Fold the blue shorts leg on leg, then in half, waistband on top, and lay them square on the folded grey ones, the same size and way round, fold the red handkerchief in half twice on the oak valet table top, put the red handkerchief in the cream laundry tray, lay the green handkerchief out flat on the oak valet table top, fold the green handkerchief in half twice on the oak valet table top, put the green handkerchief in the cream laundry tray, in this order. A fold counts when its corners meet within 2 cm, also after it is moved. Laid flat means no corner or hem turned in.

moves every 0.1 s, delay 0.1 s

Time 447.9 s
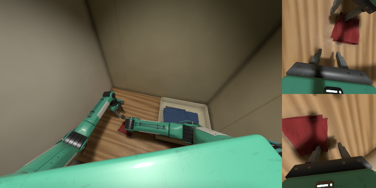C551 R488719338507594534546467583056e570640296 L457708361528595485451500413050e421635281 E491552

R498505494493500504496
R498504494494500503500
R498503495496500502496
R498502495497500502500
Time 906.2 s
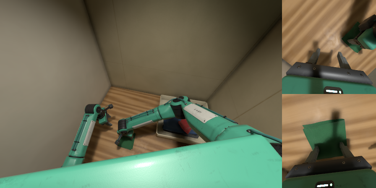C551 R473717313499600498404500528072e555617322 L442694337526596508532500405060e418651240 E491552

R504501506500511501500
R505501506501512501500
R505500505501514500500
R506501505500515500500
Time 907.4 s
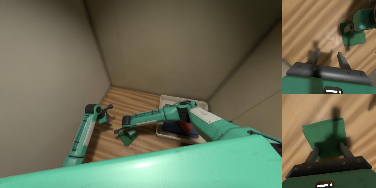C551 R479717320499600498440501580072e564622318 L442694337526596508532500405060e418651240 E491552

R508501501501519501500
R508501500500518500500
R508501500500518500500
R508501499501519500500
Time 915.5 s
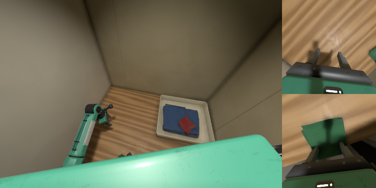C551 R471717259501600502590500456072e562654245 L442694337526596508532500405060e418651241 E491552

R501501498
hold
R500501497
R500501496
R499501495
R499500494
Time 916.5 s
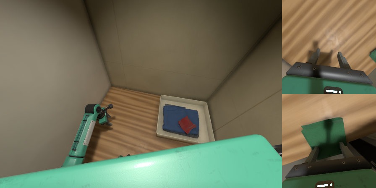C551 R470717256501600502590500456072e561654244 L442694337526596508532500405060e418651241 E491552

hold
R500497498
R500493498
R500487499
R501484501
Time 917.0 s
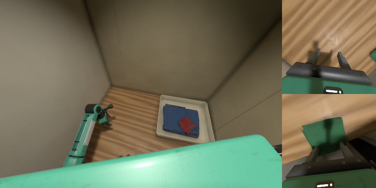C551 R470715256502600502590499456072e561654244 L442694337526596508532500405060e418651241 E491552

R502483502
R502484503
R501488503
R501492503
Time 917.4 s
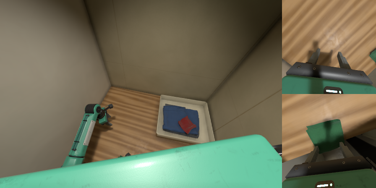C551 R471708257502600501590499456072e562654244 L442694337526596508532500405060e418651241 E491552

hold
R501498500
hold
hold
R507497507500496500500
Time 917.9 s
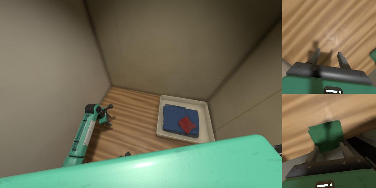C551 R471707258502600502590499456072e562654244 L442694337526596508532500405060e418651241 E491552

R514494516501491499500e512500520
R520491525501488499500
R522490530501485498500
R525489534501483498500
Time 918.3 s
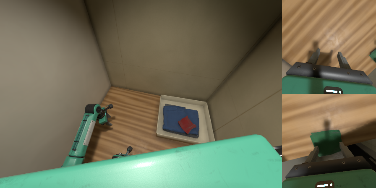C551 R476704266502600503595499468072e566654251 L442694337526596508532500405060e418651241 E491552

R525488535501483498500
R525488537501483498500e521492537
R524489537502482497500e520490538
R523489539502482497500e520488537
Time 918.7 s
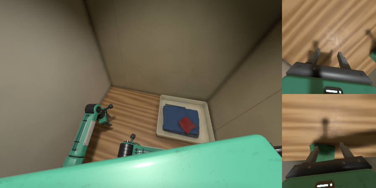C551 R488699283505600506600496497072e577650268 L442694337526596508532500405060e418651241 E491552

R521490539501482498500
R520490539501483498500
R519491539502483498500
R518491540503482498500
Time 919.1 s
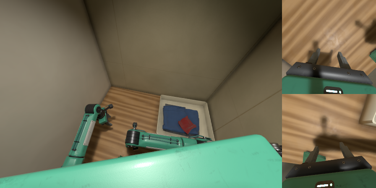C551 R496695300506599510597492522072e584645281 L442694337526596508532500405060e418651240 E491552

R517491540503482499500
R517491541502482499500e518480530
R517492542502483499500e518478530
R517492542503483499500
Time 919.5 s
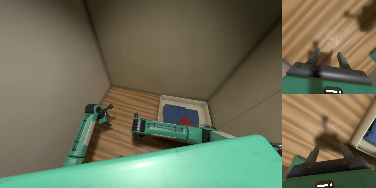C551 R502692315504599514589490544072e590639290 L442694337526596508532500405060e418651240 E491552

R516492541503482499500
R515492541503482499500
R515492542503483499500
R515493543503483499500
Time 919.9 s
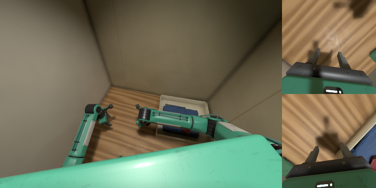C551 R509689335501598519573486567072e598628302 L442694337526596508532500405060e418651240 E491552

R514493543503482499500
R512494540503484499500
R509495534502486499500
R507496526502489500500e504486512
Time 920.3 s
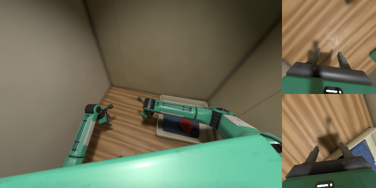C551 R514687351497597522555483582072e602620308 L442694337526596508532500405060e418651240 E491552

R505496519501492500500
R503498510501496500500
hold
R500499499
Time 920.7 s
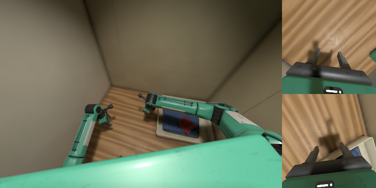C551 R515686357496597524549481585072e603617311 L442694337526596508532500405060e418651240 E491552

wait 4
R499499498
hold
hold
hold
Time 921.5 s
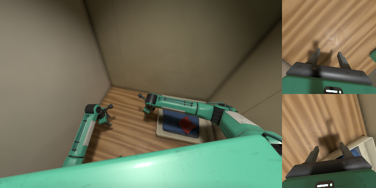C551 R515686357496597524549481585072e603618311 L442694337526596508532500405060e418651240 E491552

Re497507495
R499499499e493521483
Re489531473
Re485534468
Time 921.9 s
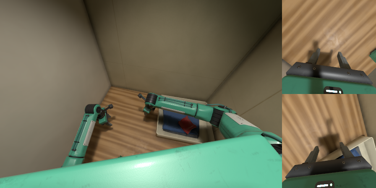C551 R515686357496597523549482585072e601625304 L442694337526596508532500405060e418651240 E491552

R499499499e482532468
Re478530467
R499499499500499500500e475529467
R499499499e472527467
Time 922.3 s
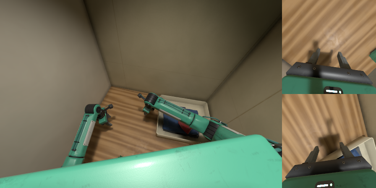C551 R515686357496597523549482585072e593638290 L442694337526596508532500405060e418651240 E491552

Re468526467
R499499499e464523467
Re462520468
R499498500e459516470
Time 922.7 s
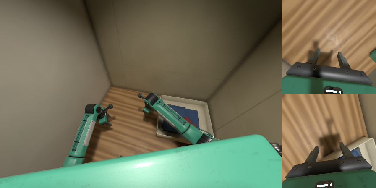C551 R515686357495597523549482586072e579647276 L442694337526596508532500405060e418651240 E491552

R498498500501500500500e456513471
Re457509474
Re471505484
hold
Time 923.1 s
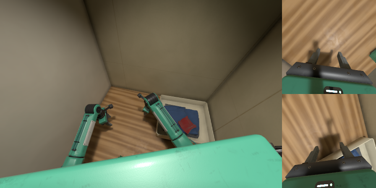C551 R515686357495597523549482586072e565651267 L442694337526596508532500405060e418651240 E491552

R501499500
hold
hold
B500500499
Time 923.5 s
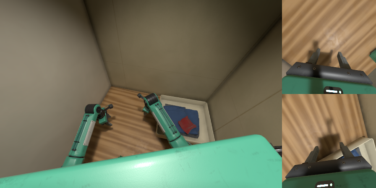C551 R515686357496597523549482585072e562652266 L442694337526596508532500405060e418651240 E491552

B499500491
B498500479
B497500465
B496500452
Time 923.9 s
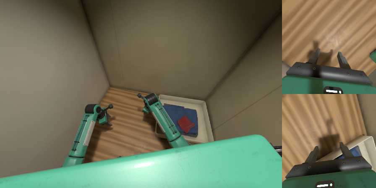C551 R515686357496597523549482585072e563652266 L442694337526596508532500405060e419651240 E491552

B495500441
B495500433
B495500427
B494500422
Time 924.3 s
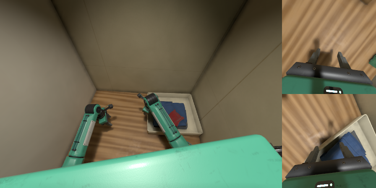C551 R515686357496597523549482585072e563652266 L442694337526596508532500405060e418651240 E491552

B493499421
B493499423
B494500427
B495500434
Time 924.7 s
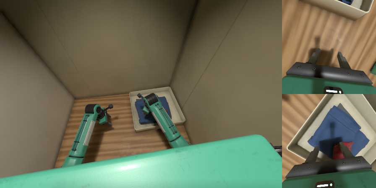C551 R515686357495597523549482585072e564652264 L442694337526596508532500405060e418651242 E491552

B496500443
B496500453
B497500465
B498500479
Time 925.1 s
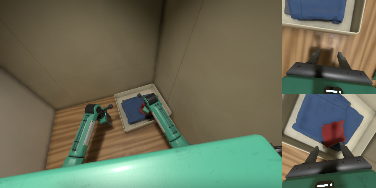C551 R515686357495597523549482585072e562652266 L442694337526596508532500405060e418651240 E491552

hold
hold
hold
hold
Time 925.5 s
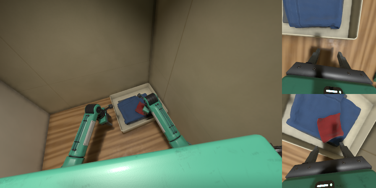C551 R515686357496597523549482585072e563652266 L442694337526596508532500405060e418651240 E491552

hold
hold
R501496499e499496501 L501496499e500496502
R500488499e499489501 L500488499e500489502
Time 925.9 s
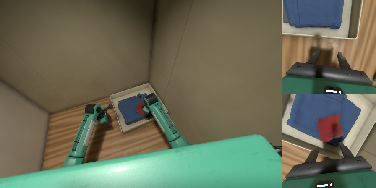C551 R515686357496597523549482585072e563652266 L442694337526596508532500405060e418651240 E491552

R500480499e500482502 L500480499e500482502
R500477499e500479502 L500477499e500479502
R501479499e500478501 L501479499e500478502
R501485499e499483501 L501485499e501483502
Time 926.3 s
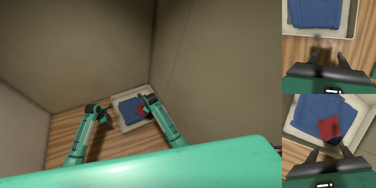C551 R515685357496597523549482585072e563650266 L442694337526596508532500405060e418649240 E491552

hold
hold
hold
hold
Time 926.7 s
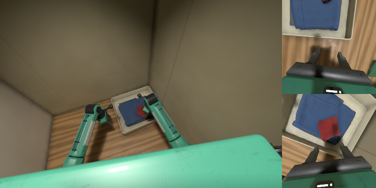C551 R515686357496597523549482585072e563652266 L442694337526596508532499405060e418651240 E491552

L500498499
L498498498501499501500
L491499496502498503500
L483500493503496506500
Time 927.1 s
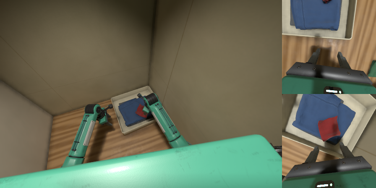C551 R515686357496597523549482585072e563652266 L441694336525596509532501405060e418651239 E491552

L475500490504494509500
L472500486504493511500
L470499484505492512500
L469500482506492513500
